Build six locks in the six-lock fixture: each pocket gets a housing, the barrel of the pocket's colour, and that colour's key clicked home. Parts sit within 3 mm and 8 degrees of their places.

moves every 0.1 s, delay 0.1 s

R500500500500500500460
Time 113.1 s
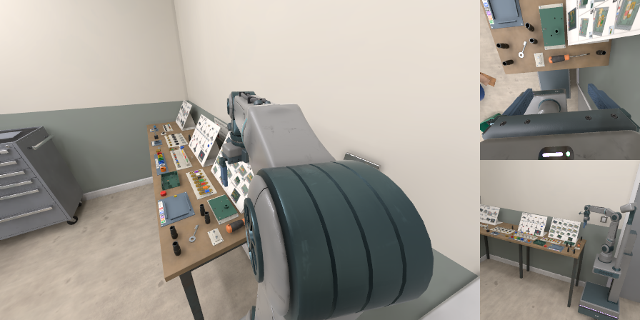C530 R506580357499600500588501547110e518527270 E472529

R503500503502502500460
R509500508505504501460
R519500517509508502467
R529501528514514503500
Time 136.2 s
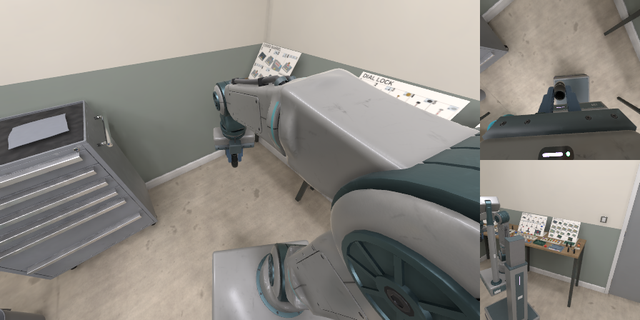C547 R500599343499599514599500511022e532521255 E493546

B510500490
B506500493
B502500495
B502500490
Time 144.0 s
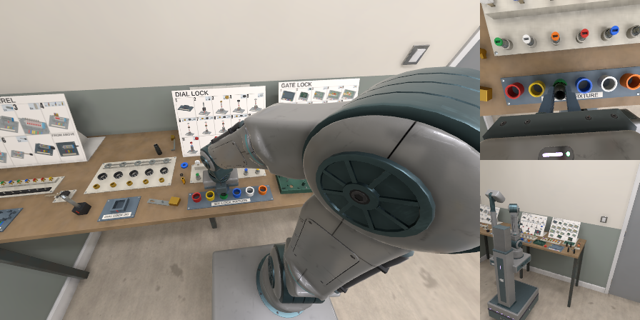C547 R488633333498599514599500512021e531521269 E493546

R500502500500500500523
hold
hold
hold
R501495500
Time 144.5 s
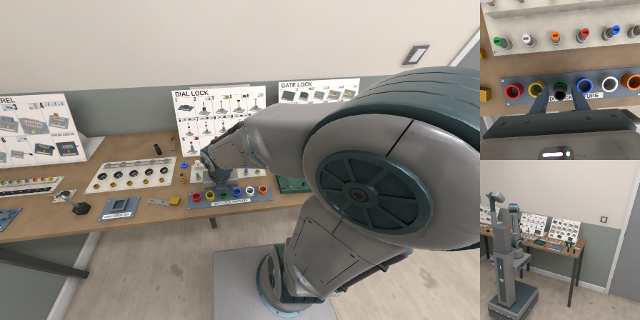C547 R488633333498599514599500512044e532521270 E493546

R501487500
R503477500
R508467501
R518468502499501500500
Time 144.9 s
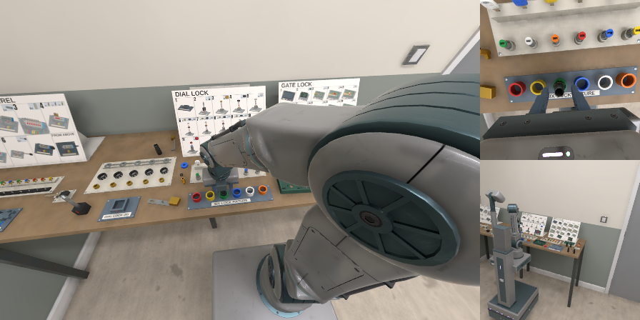C547 R489626333498599514599500512044e532521261 E493546

R530478502
R541490504499500500500
R549497505498500500500
R553500506498500499500
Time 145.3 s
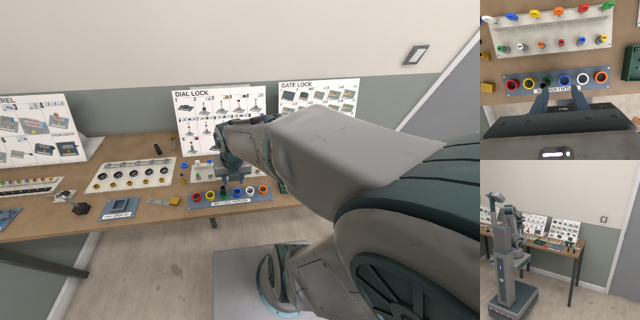C547 R504618334498599513599501512044e533522252 E493546

R554500506
R555500504499500499500
R556500505
R555500506498500499500
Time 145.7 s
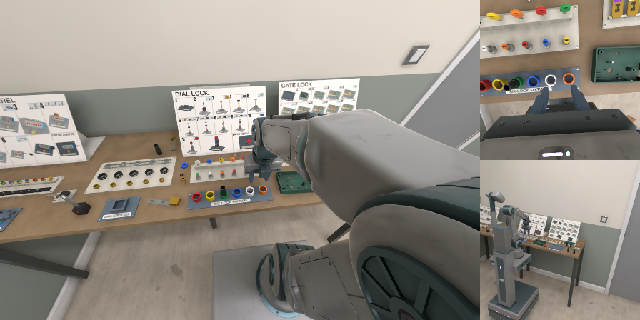C547 R527618337498599511599501512044e534522251 E493546

R555500506
R555501506499500499500
R556500506499500499500
R555500506498500499500
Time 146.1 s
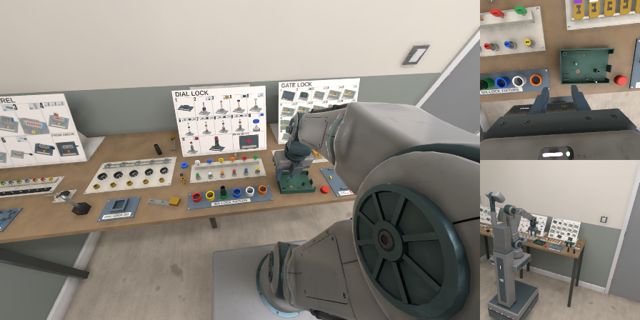C547 R551618339498600509599501512044e536521257 E493546

R555500506
R555500506499501499500
R555500506499501499500
R555501506499500499500
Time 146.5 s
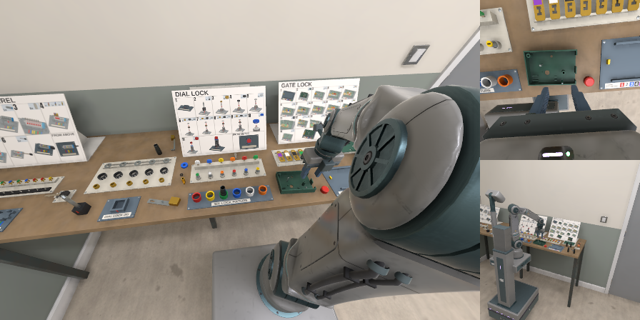C547 R574618341498600507599501511044e540520268 E493546

R555501506499500499500
R555500506499500499500
R555500506499500499500
R555500506499500500500
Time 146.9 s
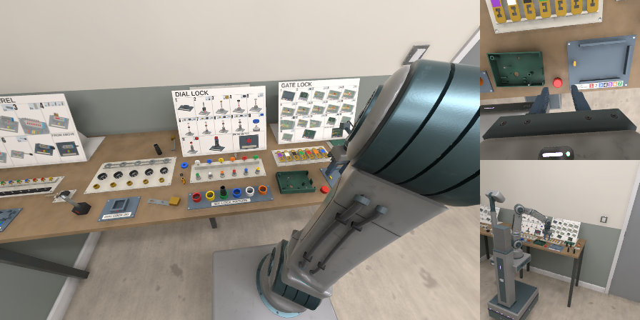C547 R598618343499600506599501512044e547522282 E493546

R554501505498500500500
R554501506e529512528
R554501506499500499500
R555501505
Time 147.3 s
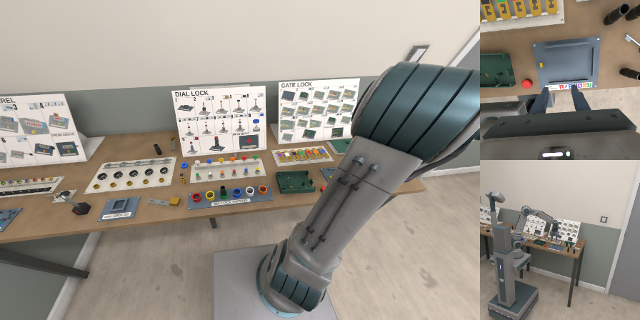C547 R622618346498600503599501512044e560527295 E493546

R554502506499500499500
R554503505
R555503505499501499500
R551504505
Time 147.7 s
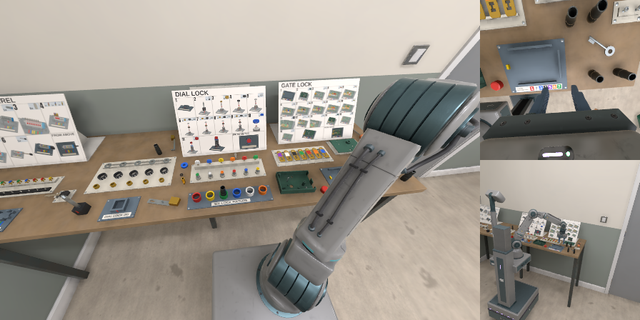C547 R646619348499600502599501512044e575537306 E493546

R544506505499500500500
R533507504
R520508502500500499500
R509506500
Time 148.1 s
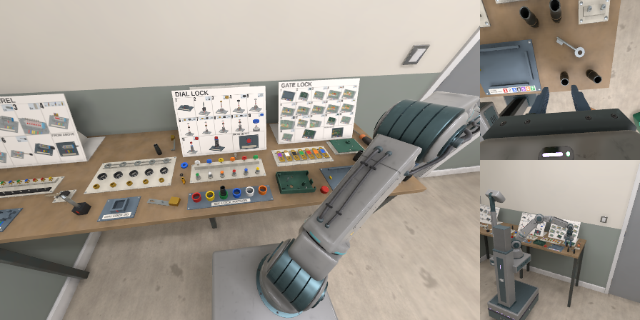C547 R663622350499600500599501512044e587547311 E493546

R503502500
hold
hold
hold
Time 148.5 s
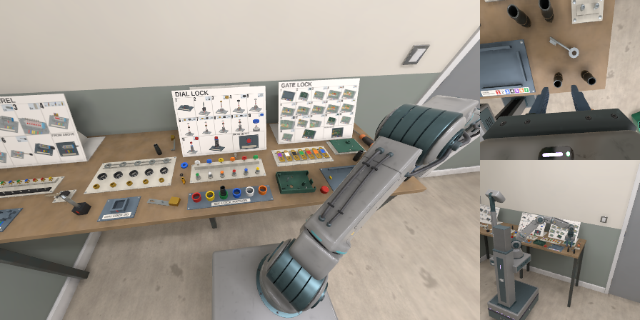C547 R665623350500600500599500511044e587547311 E493546

hold
R497503503
R496508505
R497518504
R499526502
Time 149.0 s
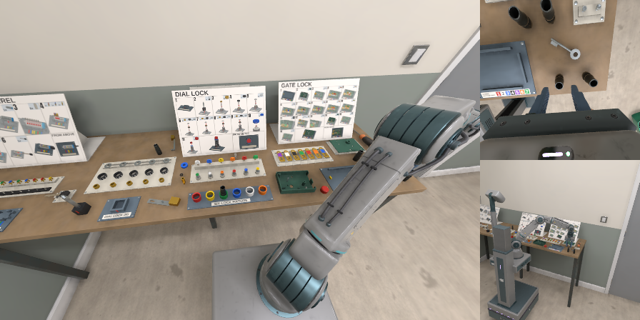C547 R664625351500600500599500511044e587548312 E493546

R499523501
R499515500
R500507500
hold
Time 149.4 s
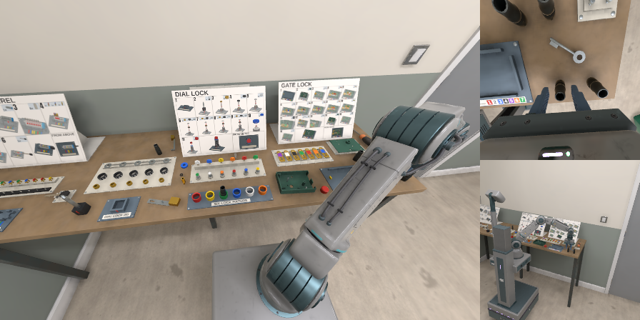C547 R663634351500600500599500511044e588549313 E493546

R500500500
hold
R500500500500500500460
R500500500500500500460
R500500500500500500461
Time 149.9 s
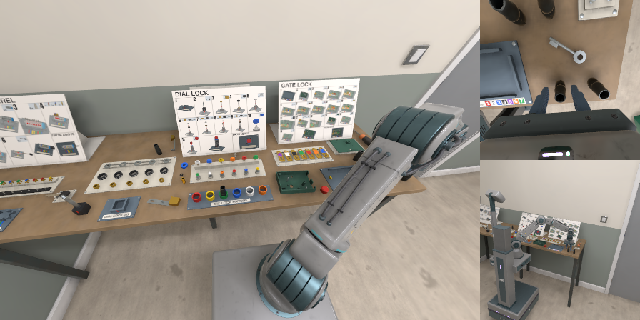C547 R663634351500600500599500511025e588549313 E493546

hold
R500498500
R500491500
R499481500
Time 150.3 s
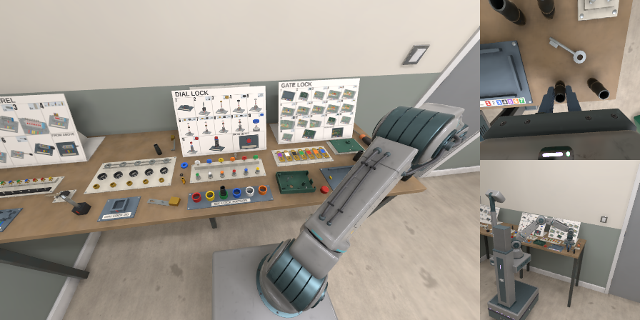C547 R663633351500600500599500511022e588549313 E493546

R494468499
R488458498
R477460497
R468470496
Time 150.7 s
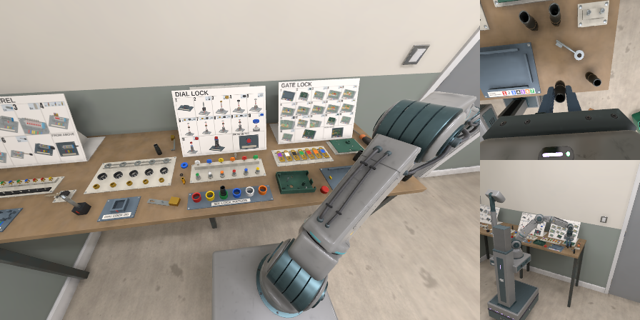C547 R658617351500600501599500511022e582542309 E493546

R457482496
R450491495
R446497495
R445499495
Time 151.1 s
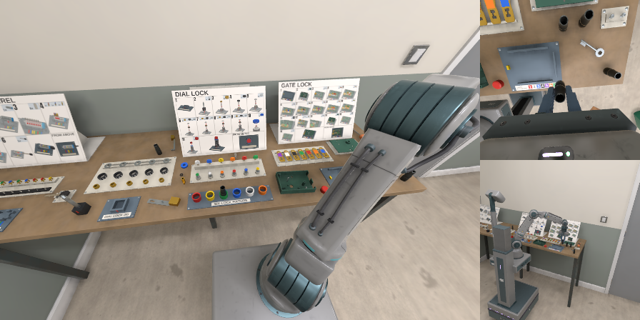C547 R637612349500600501599500511022e566531301 E493546

R444499494
R444499494
R444500494
R444500495
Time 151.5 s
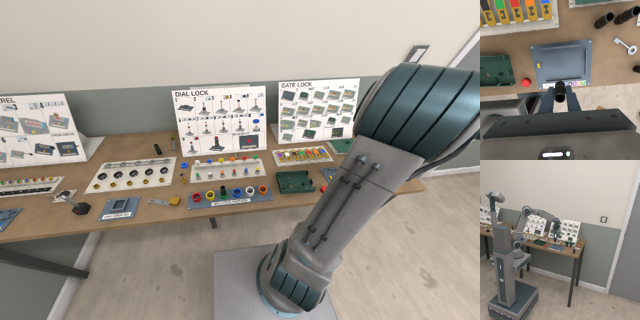C547 R613612346500600501599500511022e552524289 E493546

R444499495
R445499494
R445500494
R445500494
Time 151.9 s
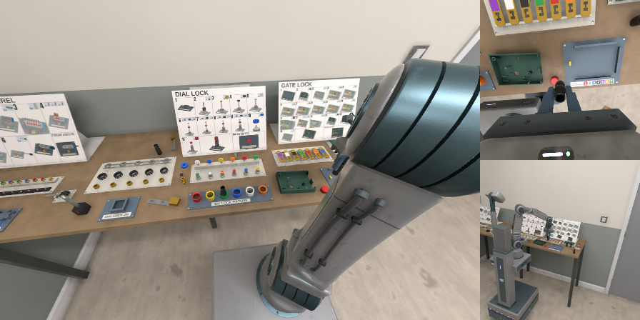C547 R589612344500600501599500511022e543521276 E493546

R444501495
R444501495
R445502495
R445503495
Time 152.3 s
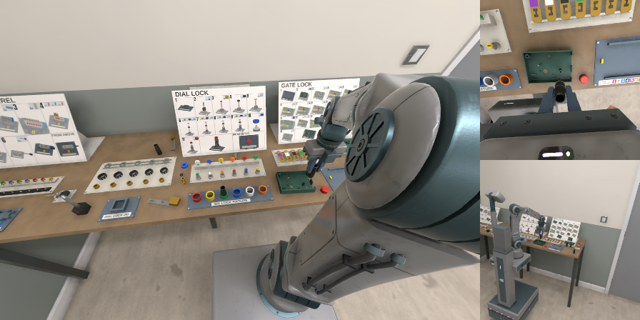C547 R564613342500600500599500511022e538520265 E493546

R445504495
R445506495
R446509495
R448512495
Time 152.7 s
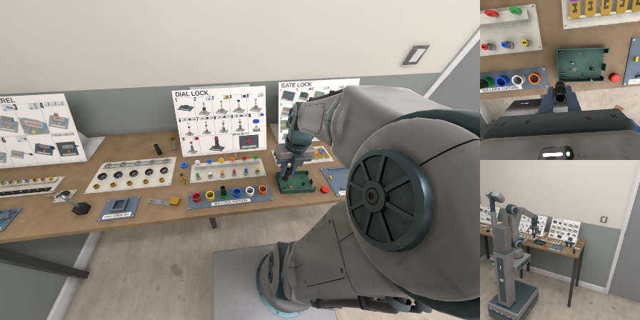C547 R541616339500600500599500511022e536521259 E493546

R458516496
R471520497
R485518500
R494514500
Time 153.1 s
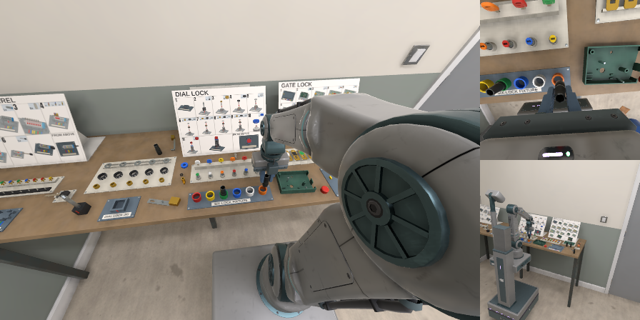C547 R527623338499600500599501511022e535521262 E493546

R499507500
hold
hold
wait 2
R501504500
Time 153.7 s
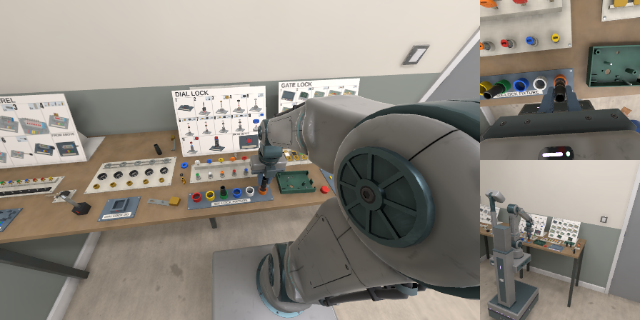C547 R527625338499600500599501511022e536521263 E493546

R501509501
R500512501
R500512500
R500511500
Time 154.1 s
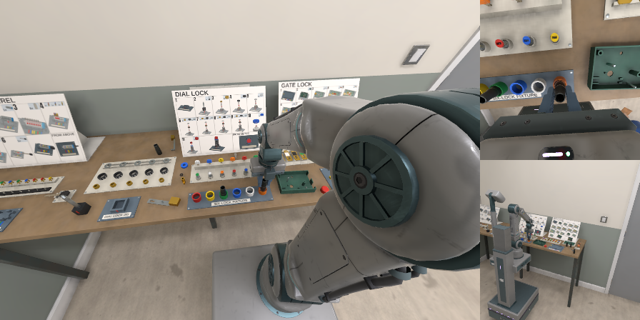C547 R527630338499600500599501511022e536520267 E493546

R500510500
R500507500
R500504500
R500502500
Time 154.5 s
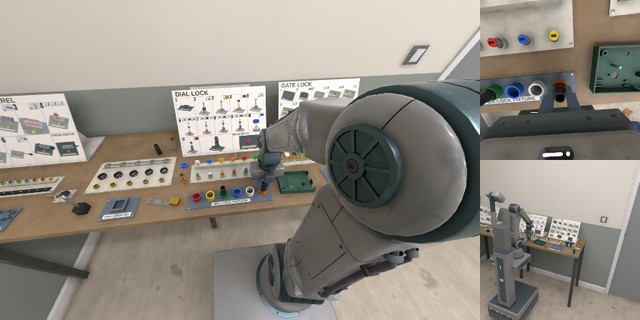C547 R527633338499600500599501511022e536520269 E493546

hold
hold
R500501500500500499522
hold
R500501500500499500500
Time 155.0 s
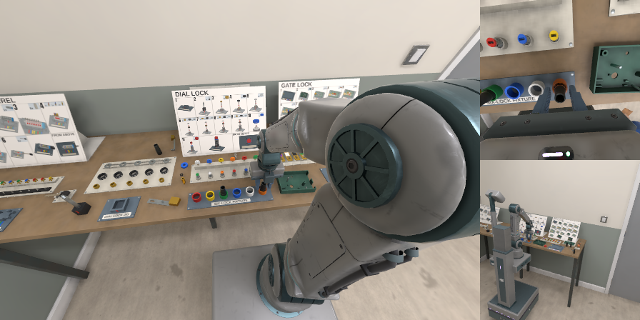C547 R527633338500600500599500511044e536520269 E493546

hold
R500495500
R500487500
R503478500
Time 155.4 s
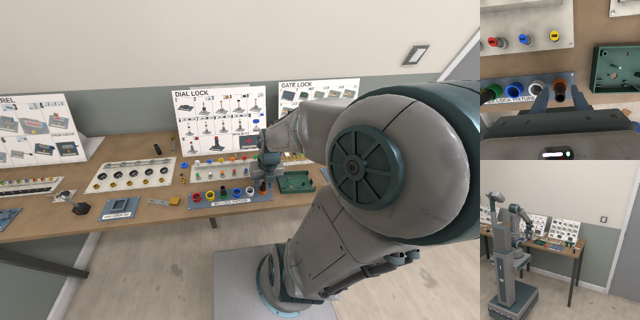C547 R527631338500600500599500512044e536520267 E493546

R506471500
R514474501
R524485503
R536495505501501500500
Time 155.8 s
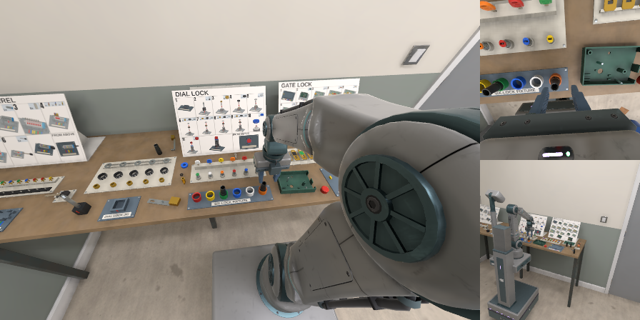C547 R533621339499600501599500512044e536521261 E493546

R548499505
R555500505501500500500
R556500506502500500500
R556500506
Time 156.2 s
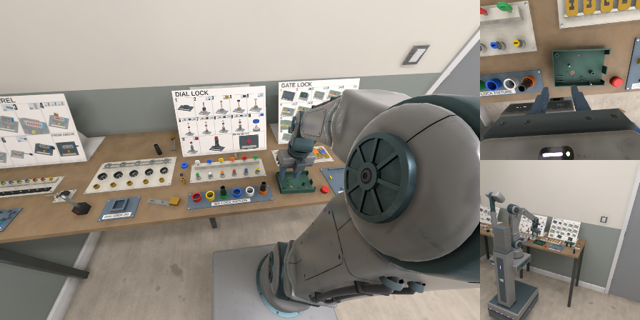C547 R555621341499600503599501511044e537520264 E493546

R556500506
R556500507501500500500
R556500506502499500500
R556500506502500499500
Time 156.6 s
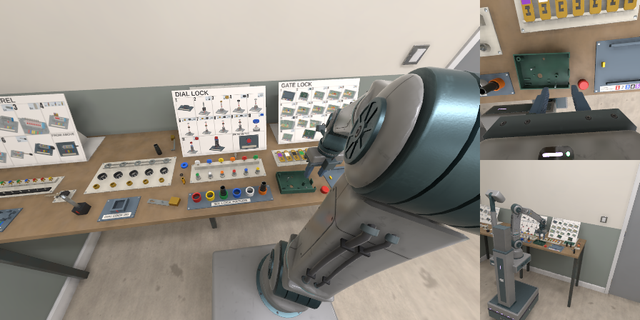C547 R580621344498600505599501512044e542521273 E493546

R556500507502500499500
R556500507
R556500506502500500500
R556500506
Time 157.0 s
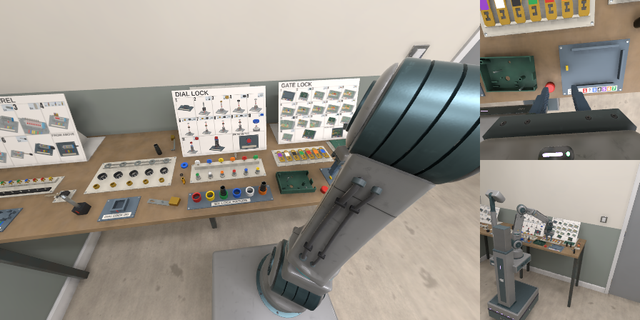C547 R604621346498600507599501512044e549523286 E493546

R556500505502500500500
R555500506
R555500506
R556500506502500499500
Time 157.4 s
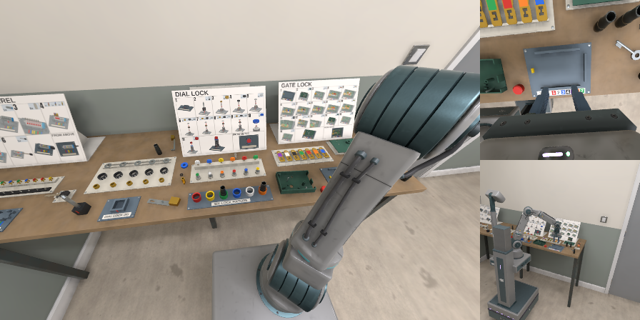C547 R628620349498600508599501512044e562529298 E493546

R556500506
R556500506502501500500
R555501507502501500500
R556502506502500500500
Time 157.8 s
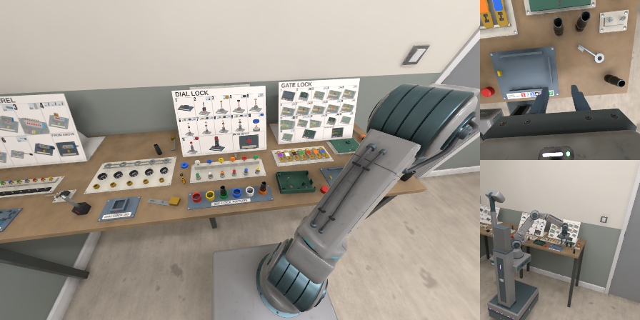C547 R653621351498599511599501512044e578539306 E493546

R556501505
R552502505502500499500
R546502505
R536502504
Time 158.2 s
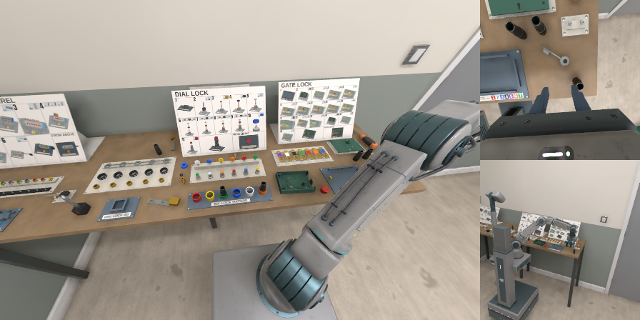C547 R675621353498599513599500512044e596554311 E493546

R523503503501501500500
R512502502
hold
hold
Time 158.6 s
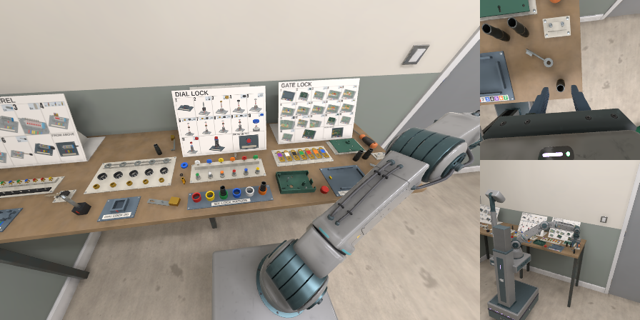C547 R682622354498599514599501511044e602561311 E493546

hold
hold
hold
R500506499
R500514498
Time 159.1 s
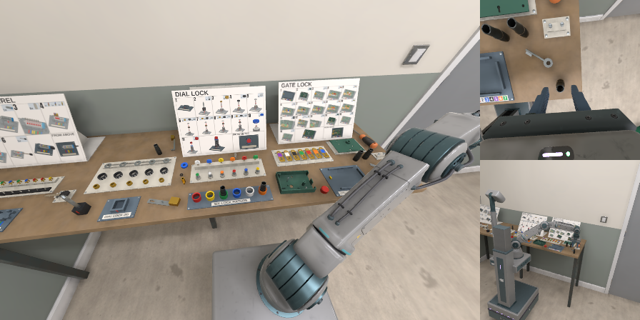C547 R682622354498599514599500511044e602561311 E493546

R500521498
R500524499
R500520499500499500500
R500513500
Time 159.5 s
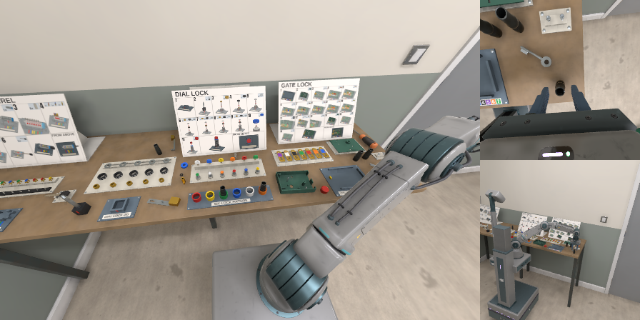C547 R682632354498599514599500511044e603562311 E493546

R500505500
hold
R500500500
hold
R499500500500500500460
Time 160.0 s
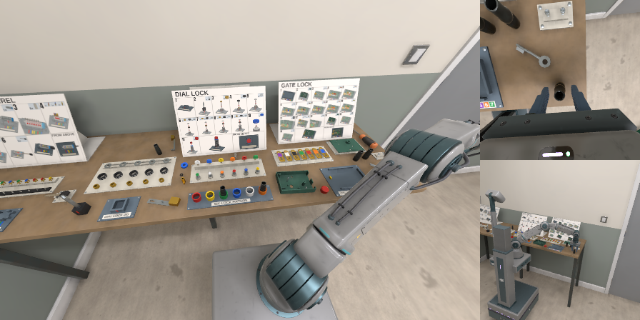C547 R682634353498599514599500512044e603562312 E493546

R499500500500500500460
R500499500500500500460
R500500500500500500490
R500499500500500500490
R500492500500500500490
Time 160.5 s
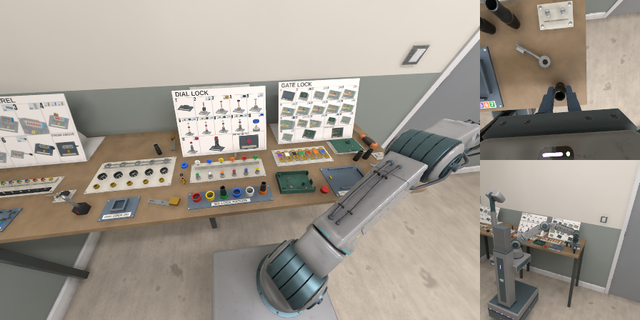C547 R682634353498599514599500512023e603562312 E493546

R499483500
R495471499500501500500
R488463498
R479462498500502500500
